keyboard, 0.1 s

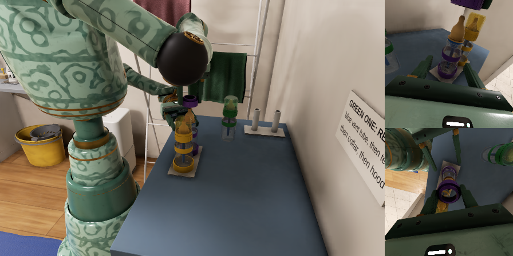R -4 300 732, -1 100 0, 94 1 34, 52. L -20 416 779, 40 22 -89, -91 1 -40, 76. Base. Camera 502, 1 48 88, 100 -2 0

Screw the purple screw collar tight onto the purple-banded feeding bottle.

R> x6 L> d2 f3 s6
